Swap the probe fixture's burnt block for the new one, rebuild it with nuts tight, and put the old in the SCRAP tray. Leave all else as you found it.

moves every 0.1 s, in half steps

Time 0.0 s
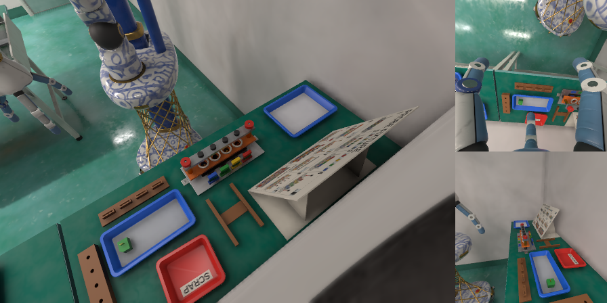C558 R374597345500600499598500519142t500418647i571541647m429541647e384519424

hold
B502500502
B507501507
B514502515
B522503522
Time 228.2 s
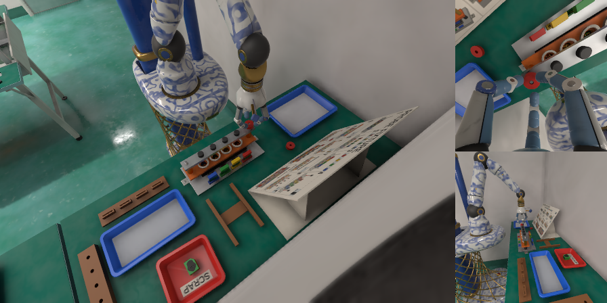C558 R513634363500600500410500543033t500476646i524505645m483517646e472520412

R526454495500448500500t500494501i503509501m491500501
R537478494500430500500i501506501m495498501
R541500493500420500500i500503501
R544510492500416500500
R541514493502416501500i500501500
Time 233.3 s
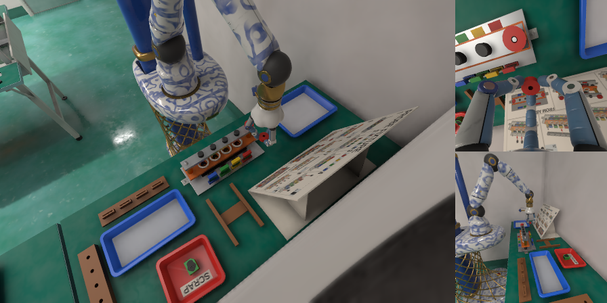C558 R520637347501600499599499486025t500479646i518511646m483510646e472525390

R397488466502420501500
R397488468500420500500
R397488468499422502500
R399488467499422502500
R399490467500420500500
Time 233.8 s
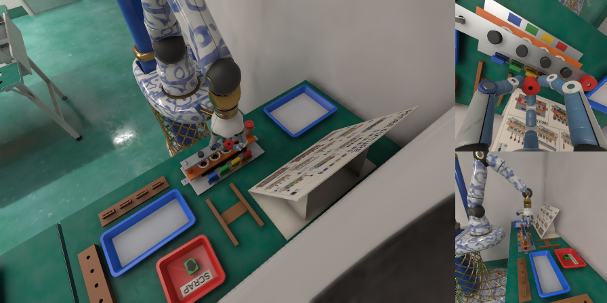C558 R492634338500600500582500557025t500479646i518511646m483510646e457521392

R397488466500420500500
R399488469500420500500
R403490468499424502500
R411496470499430502500
R435508479500448500500
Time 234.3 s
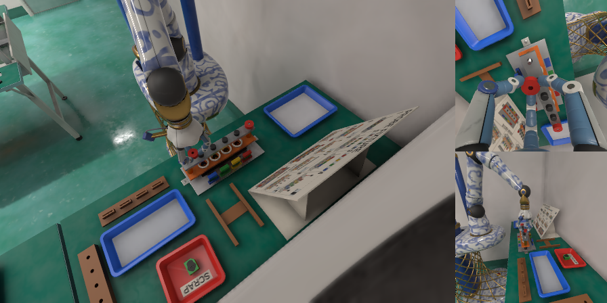C558 R465631329500600500524500597025t500479646i518511646m483510646e448520392

R463516489500470500500
R485512496499486502500
hold
R500500500
R500500500
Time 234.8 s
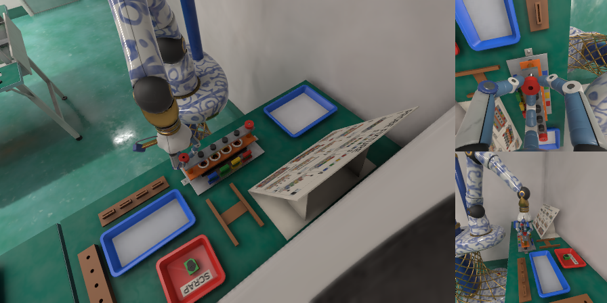C558 R460634328500600500510500599025t500479646i518511646m483510646e447521390

hold
R500504500
R500508500
R498510499
R498510499
R499510502i489492494m511493495
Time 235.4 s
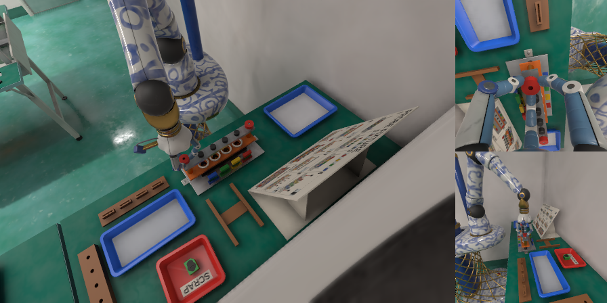C558 R460636328500600500510500599025t500479646i518511646m483510646e446522389

R502510501e509502498
R500508500e507502496
R500508500
R500510500
R500510500
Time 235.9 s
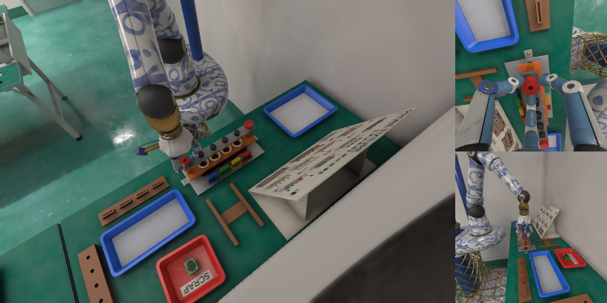C558 R460639328500600500510500599025t500479646i518510646m483510646e447522387

hold
hold
R500502500500546500500
R500502500500592500500
R499502502499610502500
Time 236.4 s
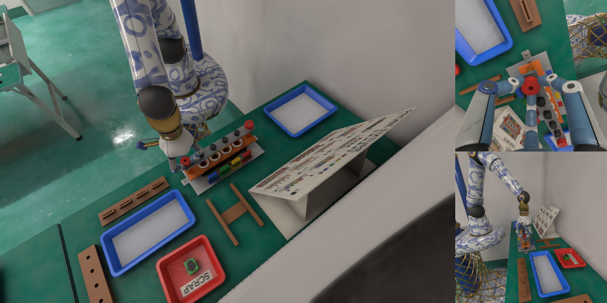C558 R460639328500600500542500591025t500479646i518510646m483510646e449522387

R498502501499612502500t500510496m510491495
R498502501500612500500
R498502501502612501500
R499502502502612501500
R499502502502614501500
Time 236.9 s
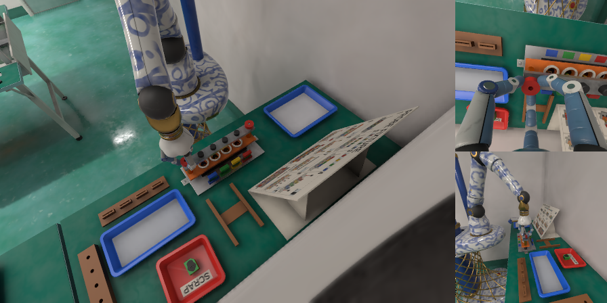C558 R460639328500600500600500509025t500479646i518510646m482510646e452522388

R498502501502612501500
R498502501502612501500
R499502502499612502500
R499502502499612502500
R499502502500612500500
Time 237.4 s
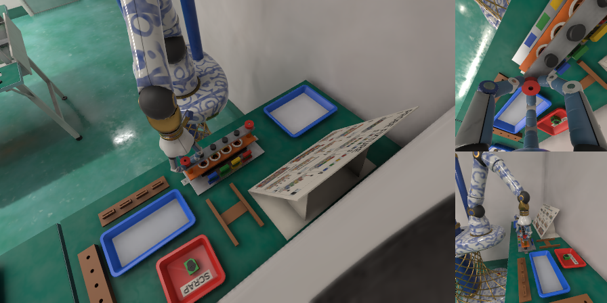C558 R460639328500600499558500419025t500479646i518510646m483511646e456522388

R499502502502612501500
R499502504502612501500
R499502504500612500500
R499502504500614500500
R499502502500612500500
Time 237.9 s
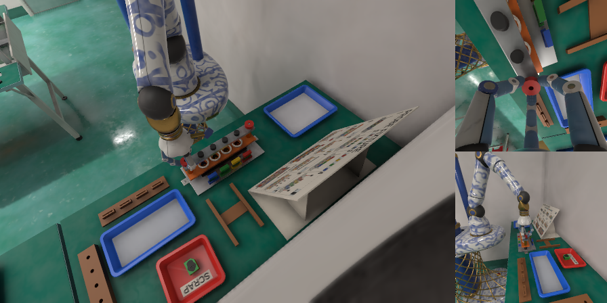C558 R460639328500600500458500409025t500480646i519510646m483511646e460523389

R499502502501612502500
R501502502501612502500
R501502502500612500500i487493494m509490494e529506502
R499502502500612500500
R499502502499612502500
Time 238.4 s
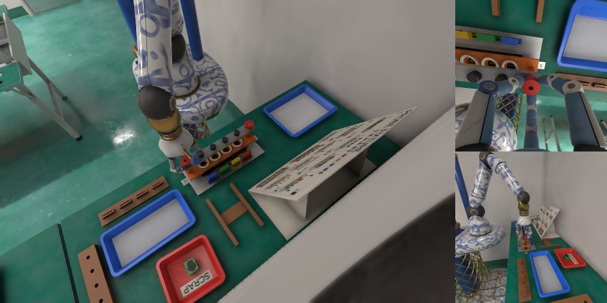C558 R460639328500600500400500490025t500479646i519510646m483510646e466524389

R499502502499612502500
R501502502500612500500
R502502501500604500500
R500502500501566502500
R500502500501524502500
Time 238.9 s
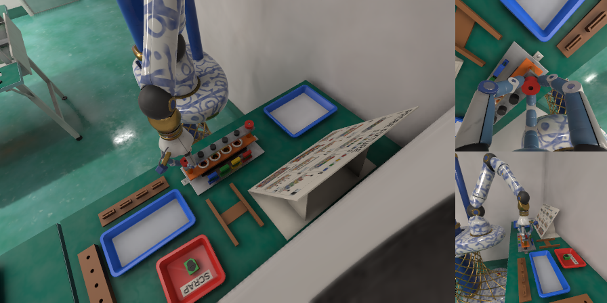C558 R460639328500600500430500572025t500479646i518510646m483510646e473526390

R500502500500506500500
hold
Rt500508497i491495496m508493496
Rt500503499i497498499m503498499
R500500500500494500500t500499500i501500500m499500500
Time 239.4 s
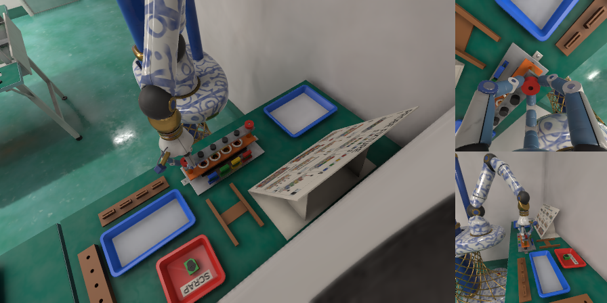C558 R460639328500600500431500573026t500478646i519511646m482510646e473526390

R500500500500472500500t500499500i501501500m499500500
R499500502500444500500t500498500i501501500m498501500
R499500502500416500500t500498500i502501500
R500500500500396500500t500497500i503501500m497502500
R501498498501388498500i502501500
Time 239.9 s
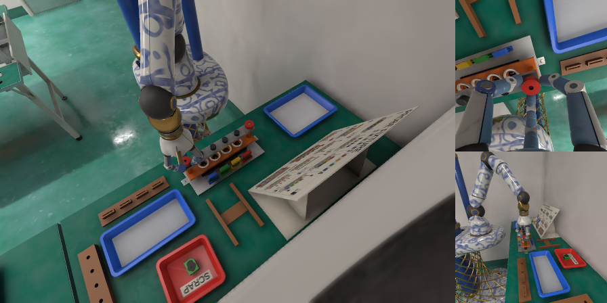C558 R460639328500600500401500511034t500475646i522512646m479512646e468524390

R500498500501386498500t500498500i502501500m497502500
R500500500500386500500i502501500m497502500
R500500500500386500500t500499500
R500498500501386498500t500499500
R500498500501386498500
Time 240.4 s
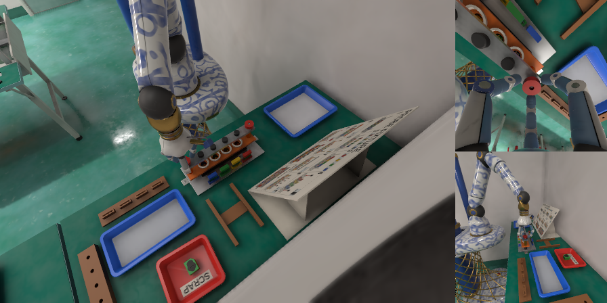C558 R460639328500600500444500417039t500473646i524513646m476514646e462523389

R500500500501386498500
R500500500500386500500
R500498500500386500500
R500498500501388498500
R498500499501386498500
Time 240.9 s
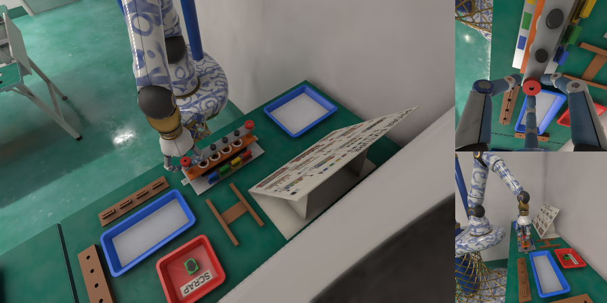C558 R460639328500600500546500411039t500472646i524514646m476514646e457522389

R500500500500386500500
R500500500500386500500
R500498500501386498500
R500498500501386498500
R500500500500386500500
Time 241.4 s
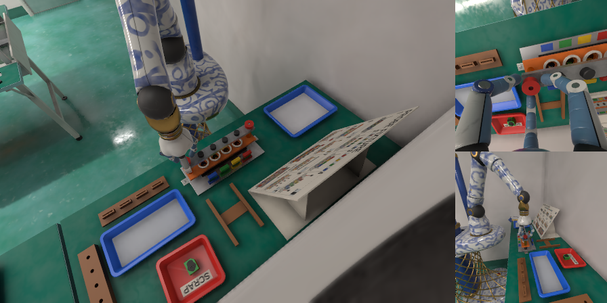C558 R460639328500600500600500498039t500472646i524514646m476514646e452522388

R500500500500386500500
R500500500501386498500
R500498500499386498500
R500498500499386498500
R500498500500386500500
